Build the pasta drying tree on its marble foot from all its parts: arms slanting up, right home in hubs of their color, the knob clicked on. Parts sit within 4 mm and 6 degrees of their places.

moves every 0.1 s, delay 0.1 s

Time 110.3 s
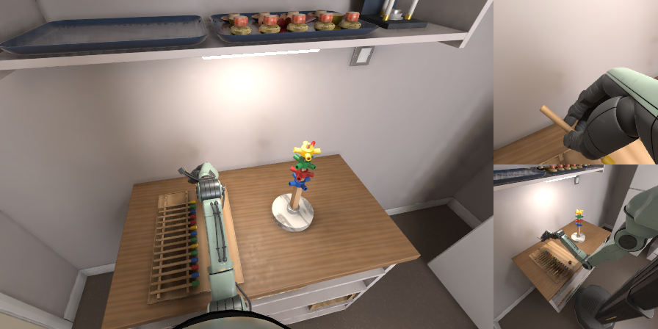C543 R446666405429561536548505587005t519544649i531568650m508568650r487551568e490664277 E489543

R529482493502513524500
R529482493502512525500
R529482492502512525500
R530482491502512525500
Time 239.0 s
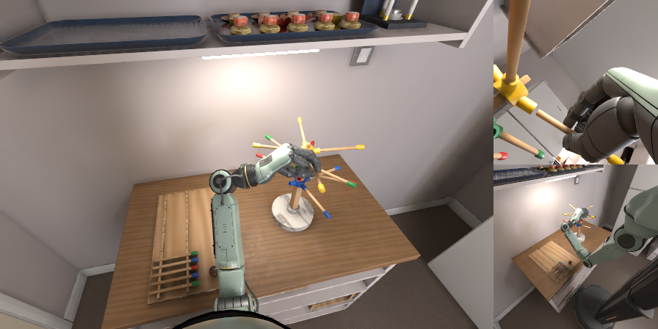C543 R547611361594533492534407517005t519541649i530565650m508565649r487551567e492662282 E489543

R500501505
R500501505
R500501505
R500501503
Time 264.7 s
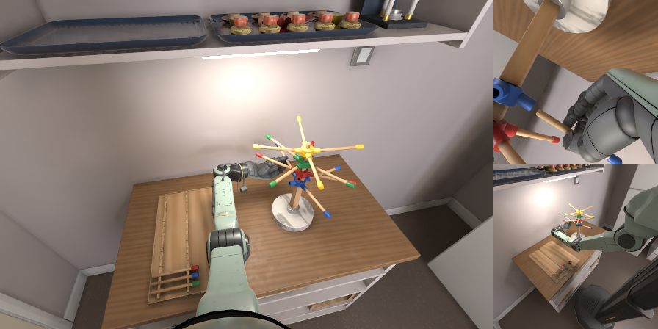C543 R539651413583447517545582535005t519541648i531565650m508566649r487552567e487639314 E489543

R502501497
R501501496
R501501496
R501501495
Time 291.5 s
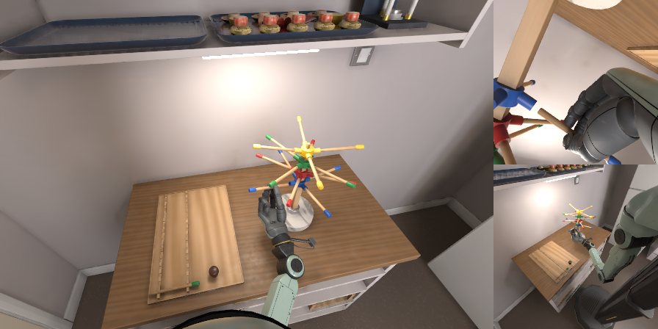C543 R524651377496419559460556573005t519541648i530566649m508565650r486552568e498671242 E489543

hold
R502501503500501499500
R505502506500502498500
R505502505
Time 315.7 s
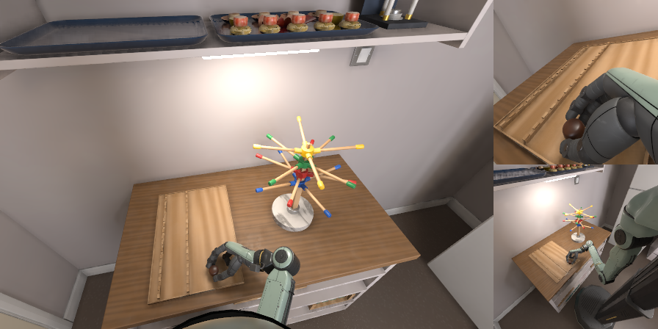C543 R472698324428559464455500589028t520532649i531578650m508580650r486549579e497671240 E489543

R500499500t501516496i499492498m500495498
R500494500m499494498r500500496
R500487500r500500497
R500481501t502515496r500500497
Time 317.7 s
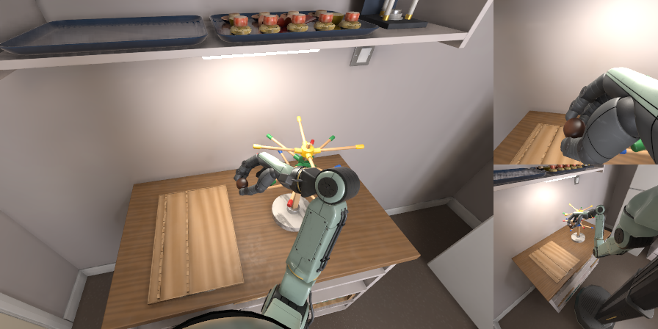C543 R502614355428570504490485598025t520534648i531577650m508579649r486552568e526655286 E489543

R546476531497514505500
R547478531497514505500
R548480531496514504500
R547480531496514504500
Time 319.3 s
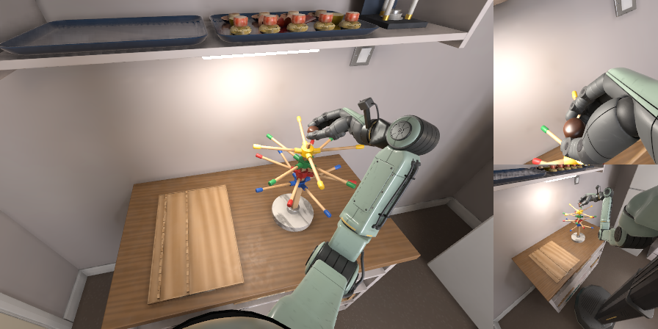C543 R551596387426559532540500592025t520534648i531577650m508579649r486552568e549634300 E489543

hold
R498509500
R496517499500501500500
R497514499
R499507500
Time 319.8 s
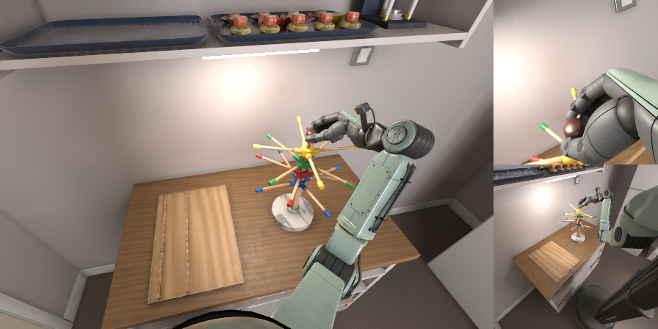C543 R550600387426559533541500591025t520534648i531577650m508579649r486552568e547636298 E489543

R500504500
R500503500
R500502500
R500503500
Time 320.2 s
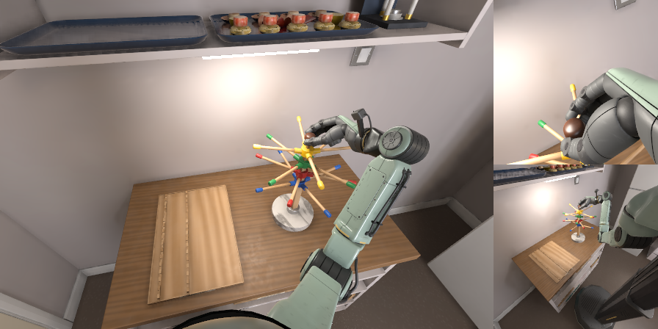C543 R550603387426559533541500591025t520534648i531577650m508579649r486552568e546638297 E489543

hold
hold
hold
R500503500t502518495i498489497m500493498
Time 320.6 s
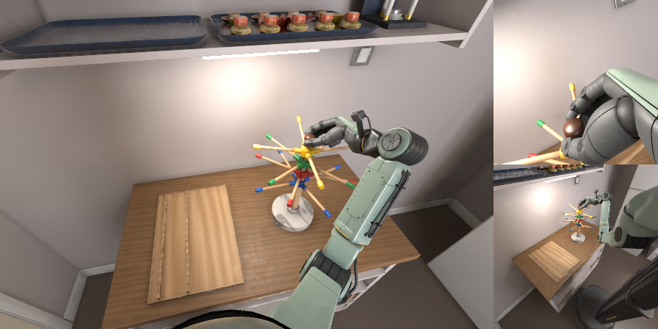C543 R550603387426559533541500591025t520534648i531577650m508579649r486552568e546638297 E489543

R499506500t502520495m500492498
R499506500t502520494i498488497m500492497
R500504500
R500504500
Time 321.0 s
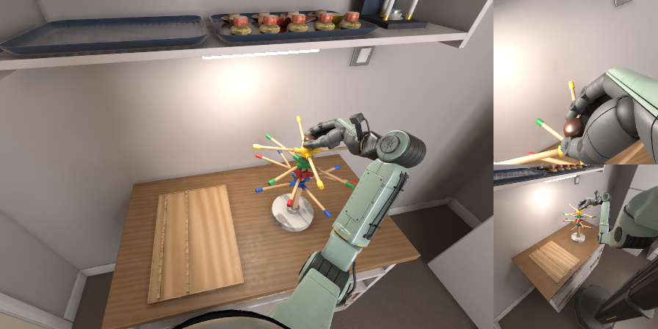C543 R550605387426559533541500591024t520535648i531578650m508579649r486552568e545639296 E489543

R500505500
hold
hold
R499502502
R499500501
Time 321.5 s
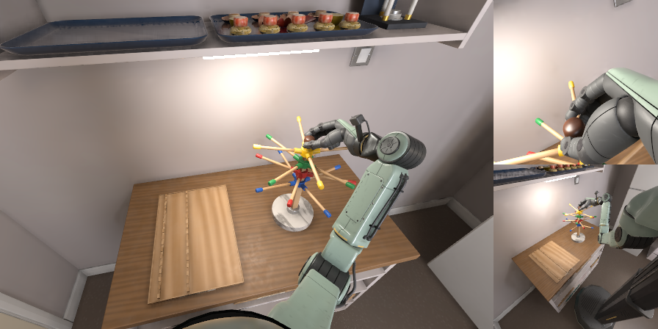C543 R550605387426559533541500591024t521535648i531578650m508579649r486552568e545640296 E489543

R499498501
R500497501
R500497500
hold
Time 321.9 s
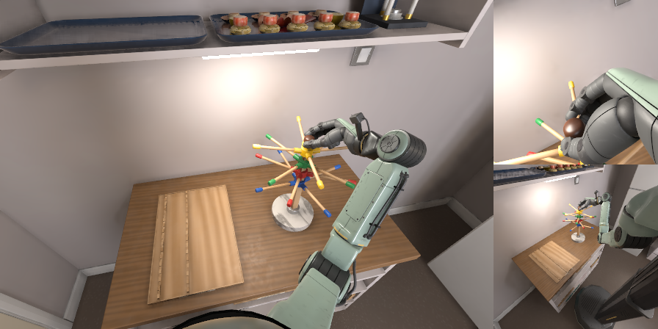C543 R550605387426559533541501591024t520535648i531577650m508579649r486552568e545639296 E489543

R500497499
hold
hold
R500498499500501500500
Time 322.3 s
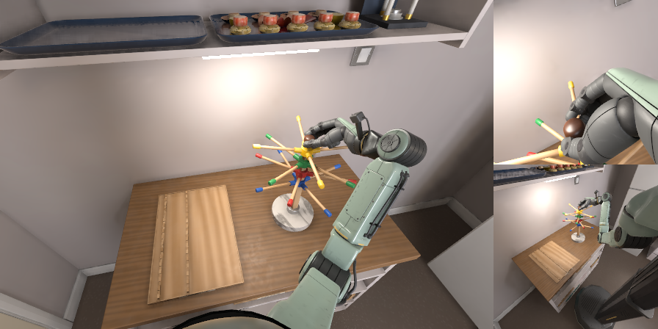C543 R550605387426559533541501591024t520535648i531577650m508579649r486552568e545639296 E489543

R500499498500502500500
R500500498
R500500498t501515496i498491497m500494498
Rt500505499i499497499m500498499
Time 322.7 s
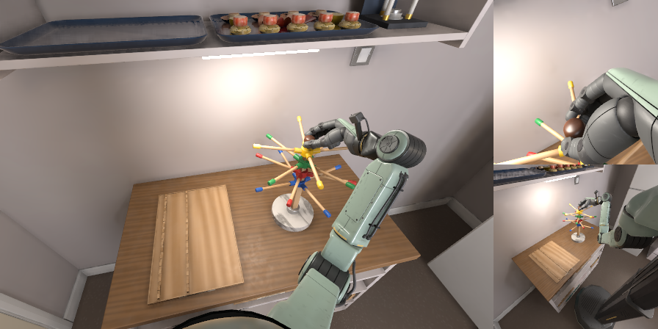C543 R550605387427559534543501590024t520535648i531577650m508579649r486552568e545640296 E489543

Rt500499500i500501500m500501500
hold
Rt501500500i500501500
R500500500t501500500i500501500m500501500
Rt500498500i500503500m500503500
Rt500493500i500507500m500507500r500499503
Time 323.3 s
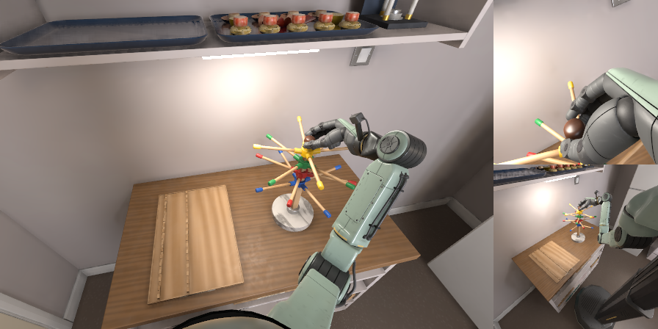C543 R550605387427559534543501590029t520532649i531580650m508582650r486552568e545640296 E489543

Rt500492500i500508500m500508500r500499506
Rm500505500r500499506
Rt500498500m501500500r500499507
Rr500499506
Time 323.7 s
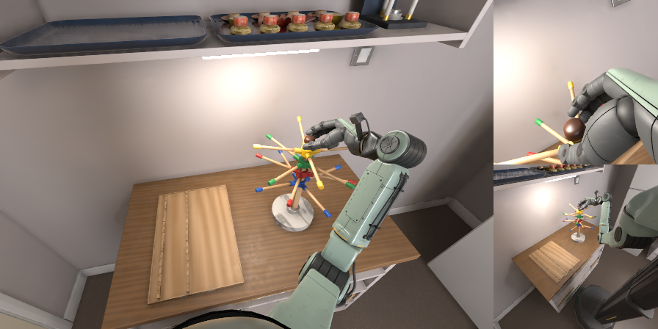C543 R550605387427559534543501590045t520525649i531588650m508589650r487550575e545640296 E489543

Ri500499499r500498505
hold
hold
hold
R505496497
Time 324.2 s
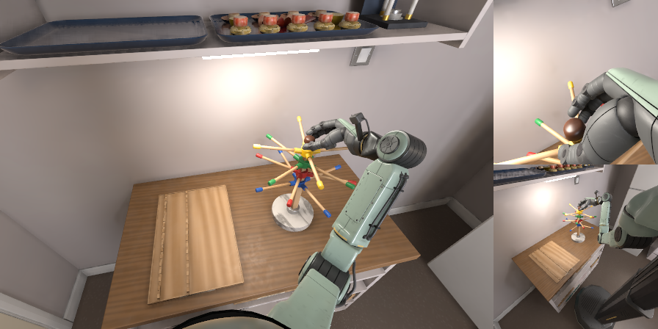C543 R550605387427559534543501590044t519525649i531587650m509588650r487548580e545640296 E489543

R511491495
R516487492
R518486489501500499500
R519488478502499497500
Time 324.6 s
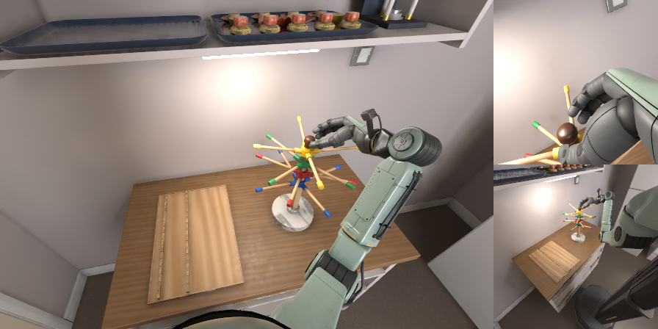C543 R557600383427559535543500590044t519525649i531587650m509588650r487548580e550636295 E489543

R518493466504498495500
R515498454506498493500
R511503447507498492500
R506506448507498491500
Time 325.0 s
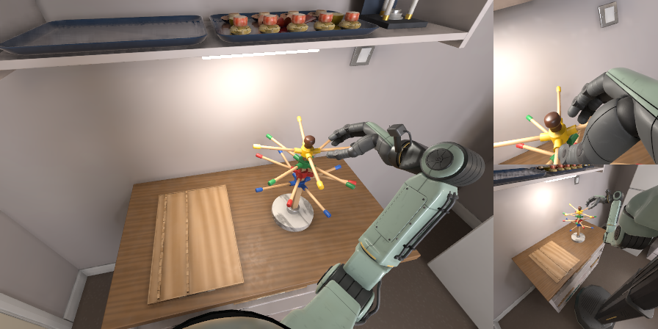C543 R563598367432563538541490591044t519525649i531587650m509588650r487548580e554638288 E489543

R503509455507498492500
R496513470505498494500
R490517485503498496500
R486518498501499498500
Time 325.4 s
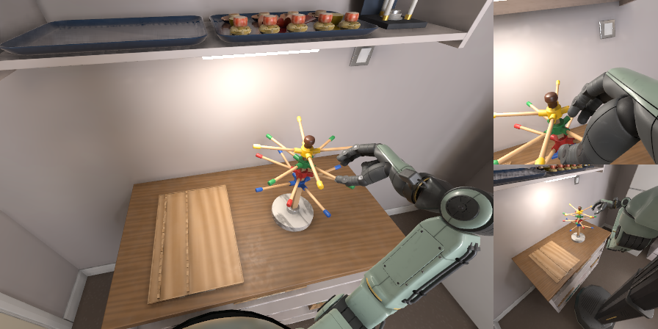C543 R563603351439566543537477590044t519525649i531587650m509588650r487548580e552647275 E489543

R486515506
R492509506
R498503502
hold
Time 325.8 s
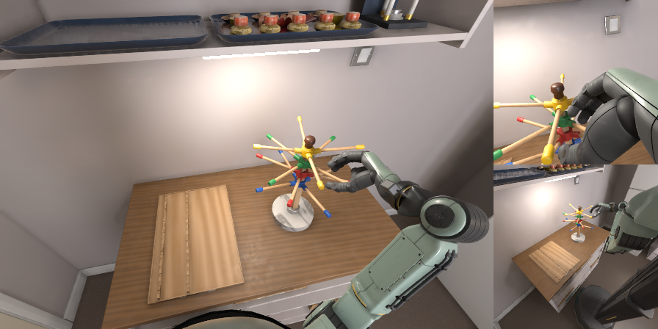C543 R559609352439567543537476590044t519525649i531587650m509588650r487548580e547652273 E489543

hold
R497499500
R494499500
R494500500
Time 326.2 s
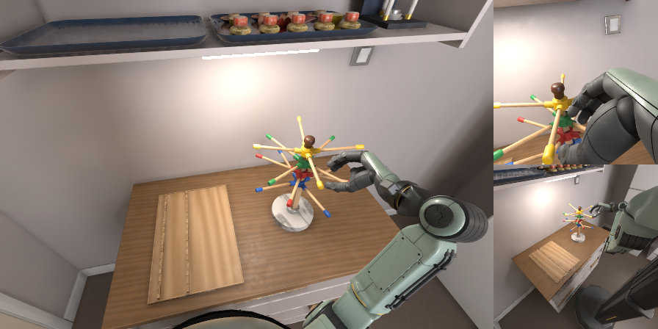C543 R558609352439567543537476590044t519525649i531587650m509588650r487548580e546652273 E489543

R495500499
R496500499
hold
hold
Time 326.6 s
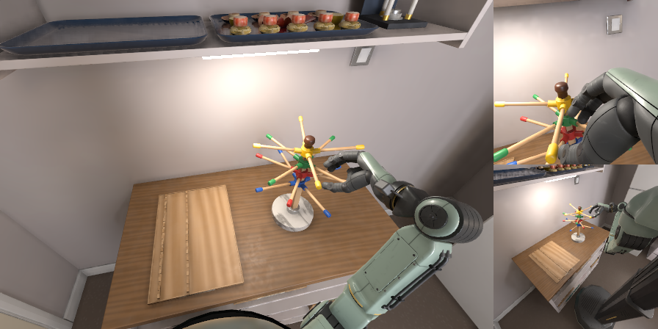C543 R556609352439567543537476590044t519525649i531587650m509588650r487548580e545653273 E489543

hold
hold
R499499500
hold
R500500500
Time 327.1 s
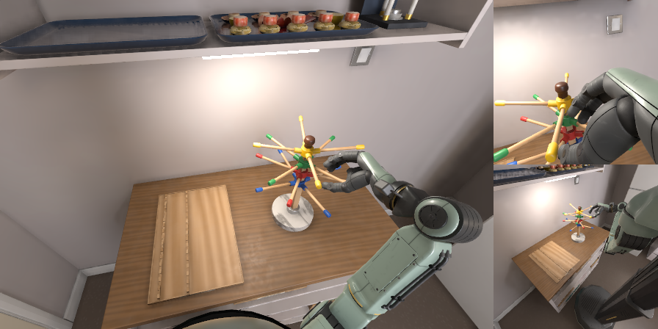C543 R556608352439567543537476590044t519525649i531587650m509588650r487548580e545653273 E489543

hold
R500500500
hold
hold
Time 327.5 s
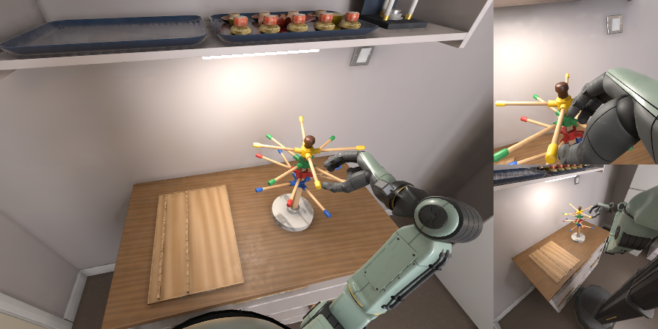C543 R556609352439567543537476590044t519525649i531587650m509588650r487548580e545653273 E489543

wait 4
R506498499
R513496497
R517492494
R519490491500500499500
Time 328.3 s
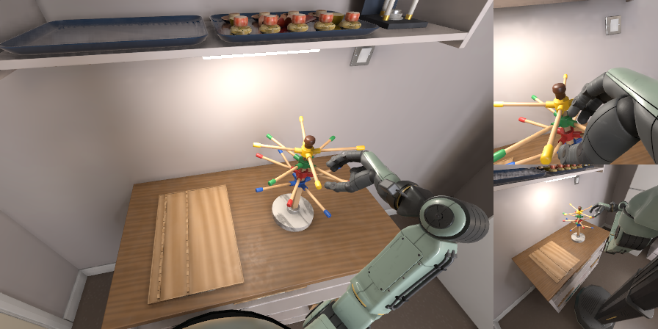C543 R559608351439567543537476590044t519525649i531587650m509588650r487548580e547652273 E489543

R523497487500501496500
R525508484499502492500
R525521483499504488500
R522531484499505487500
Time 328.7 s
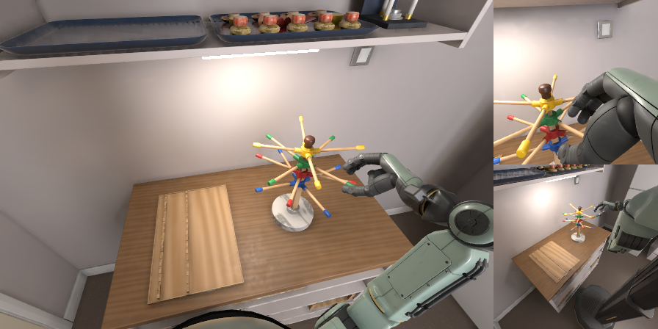C543 R571608345446572544536473589044t519525649i531587650m509588650r487548580e552650269 E489543

R512533492499504490500
R502530501499502493500
R494525507499501496500
R492519509
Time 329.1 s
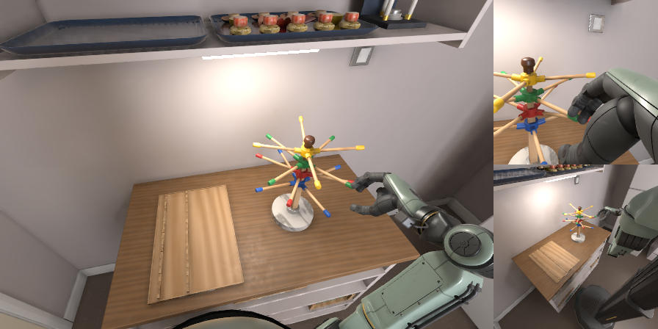C543 R576623343458579545537469588044t519525649i531587650m509588650r487548580e543657265 E489543

R495510506
R498503502m499500500
hold
Rm500501500
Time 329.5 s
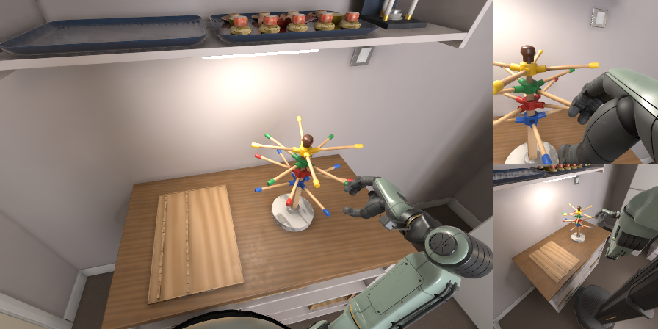C543 R574626345459579545537469588043t519525649i531587650m508587650r487548580e541658264 E489543

hold
hold
hold
hold
Rm500501501
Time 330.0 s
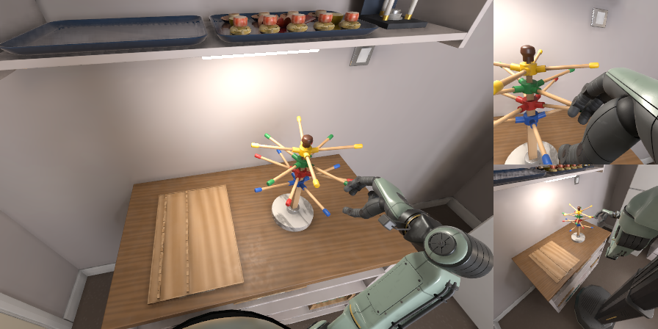C543 R574626345459579545537469588044t519525649i531587650m508587650r487548580e541658264 E489543

hold
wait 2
R499500503m501501500
R499499505
R500499505
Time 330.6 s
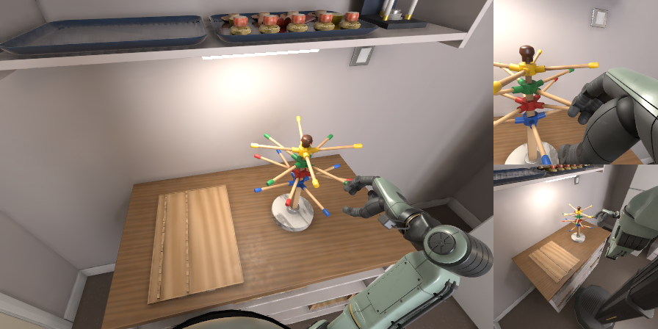C543 R574626346459579545537469587043t519525649i531587650m508587650r487548580e541658265 E489543

R499500505
R498500505
hold
R497501504
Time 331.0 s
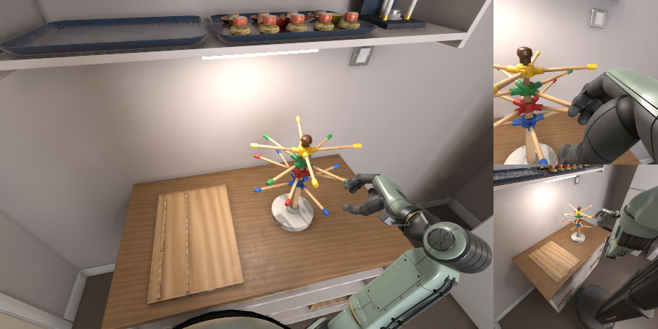C543 R574626347459579546538469587043t519525649i531587650m508586649r487548580e541657266 E489543

Rm501504501
hold
hold
R495498497m501505501
R494493490
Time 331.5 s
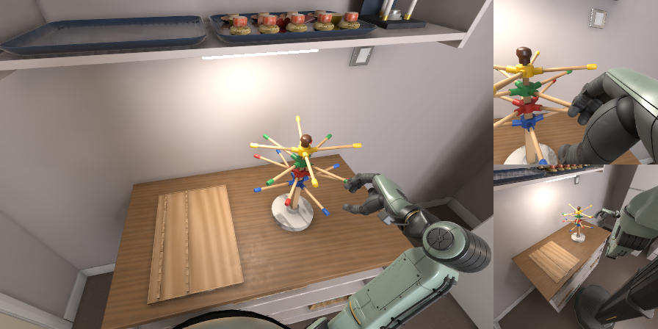C543 R574626347460579546538469587043t519525649i531587650m508586649r487548580e541657266 E489543

R498487485
R506483481t500498500i500502500m500504500
R519487475t500495500i500506501m500504500
R529493471t500492500i500508501m499505500
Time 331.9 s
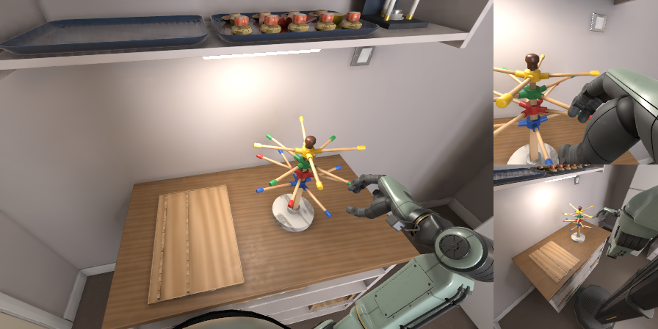C543 R576620339459579545537469588047t519524649i531588650m509592650r487548580e548655263 E489543

R531497470i500506500
R529499471
R525500475
R521500480
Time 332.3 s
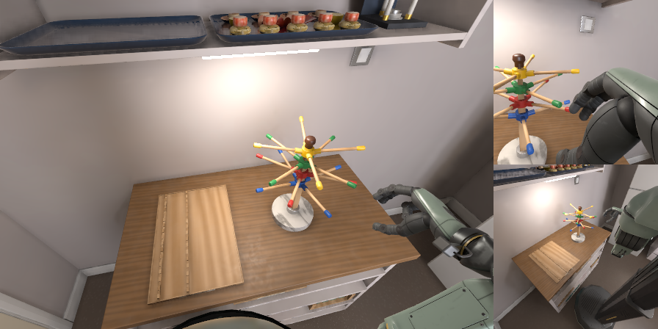C543 R589618326459579545537469588060t519517649i531596650m508596650r487548580e554652256 E489543

R512500489
R503500497
R499500500
hold
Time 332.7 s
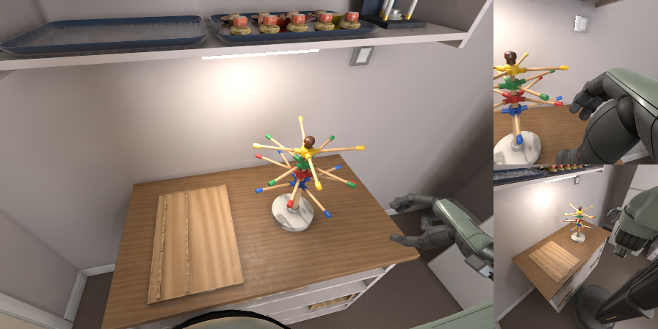C543 R593619322459579545537469588060t519517649i531596650m508596650r487548580e556651255 E489543

hold
hold
hold
hold
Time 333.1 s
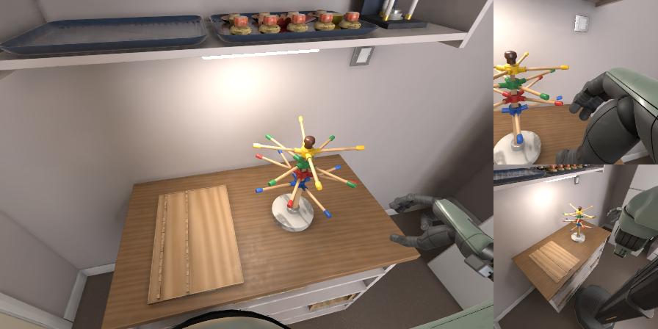C543 R593619322459579545537469588060t519517649i531596650m508596650r487548580e556651255 E489543

hold
hold
hold
hold
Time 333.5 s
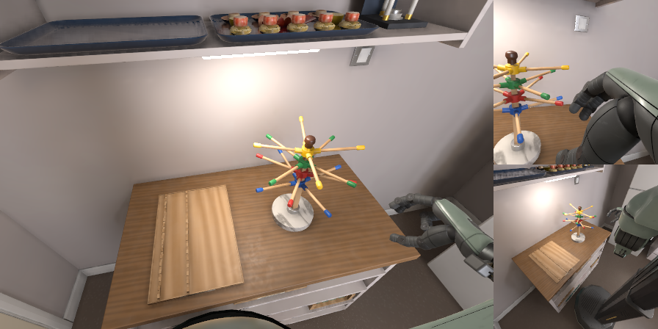C543 R593619322459579545537469588060t519517649i531596650m508596650r487548580e556651255 E489543

hold
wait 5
R494503502500499500500
R488507503500498501500
R484510504500497501500
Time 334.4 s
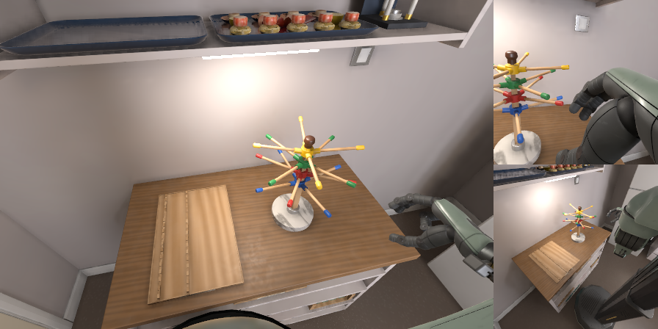C543 R591619322458579545536469588060t519517649i531596650m508596650r487548580e554652255 E489543

R481513505501497501500
R474516506501496502500
R466519507501495502500
R459524509501493503500
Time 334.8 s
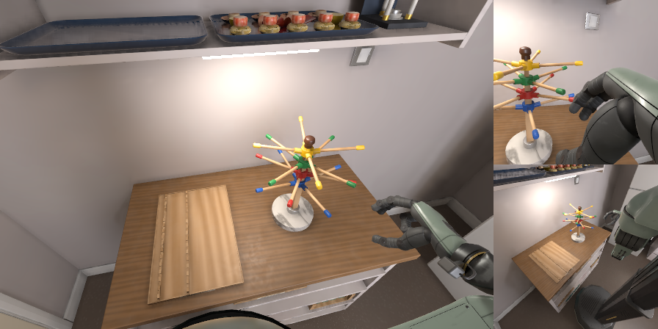C543 R581626325454578543532469590060t519517649i531596650m508596650r487548580e545658255 E489543

R454528510502493503500
R453530509501493503500
R454527508501493504500
R458510511503494502500
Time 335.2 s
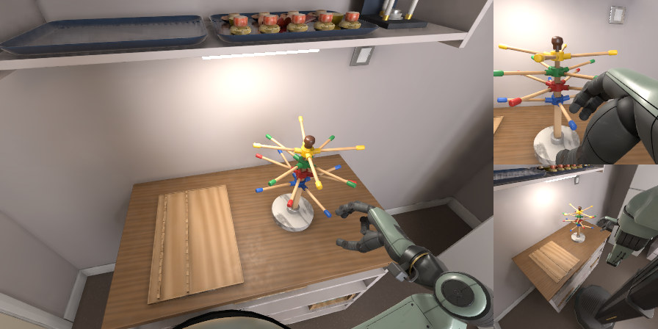C543 R561638328447575539524469592060t519517649i531596650m508596650r487548580e527666253 E489543

R461493514506495499500
R467492515506496499500
R472499515505498500500
R480507513
